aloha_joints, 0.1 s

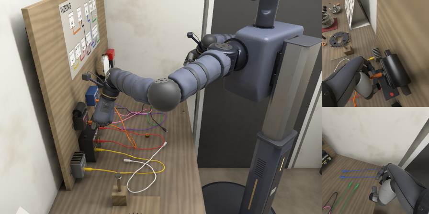R joints 67 35 -77 121 35 -92 133, 519 -59 214, 22 49 -84, 75 -64 -18, 11, tips 17 29 107, 17 66 108, 7 43 74, -10 40 66, -22 39 60. L joints 96 104 -108 112 58 -82 166, 362 617 187, 58 10 -81, 69 -60 42, 1, tips 18 -35 106, 19 -56 108, 7 -45 62, -10 -43 56, -22 -42 51. Torso joints 752. Base. Camera -470 981 781, 65 -57 -51, -65 -76 1
[1.684, 1.812, -1.885, 1.949, 1.010, -1.427, 2.897, 0.01, 0.018, -0.035, 0.106, 0.019, -0.056, 0.108, 0.007, -0.045, 0.062, -0.010, -0.043, 0.056, -0.022, -0.042, 0.051, 1.175, 0.616, -1.350, 2.114, 0.618, -1.597, 2.313, 0.11, 0.017, 0.029, 0.107, 0.017, 0.066, 0.108, 0.007, 0.043, 0.074, -0.010, 0.040, 0.066, -0.022, 0.039, 0.060, 0.752, 0.000, 0.000, 0.000]

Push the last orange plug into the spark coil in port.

[1.684, 1.806, -1.884, 1.941, 1.012, -1.425, 2.894, 0.00, 0.020, -0.048, 0.099, 0.021, -0.043, 0.099, 0.007, -0.045, 0.063, -0.011, -0.043, 0.056, -0.021, -0.041, 0.051, 1.176, 0.614, -1.351, 2.111, 0.619, -1.597, 2.312, 0.11, 0.017, 0.029, 0.107, 0.017, 0.066, 0.108, 0.007, 0.043, 0.073, -0.009, 0.040, 0.065, -0.021, 0.039, 0.059, 0.752, 0.000, 0.000, 0.000]
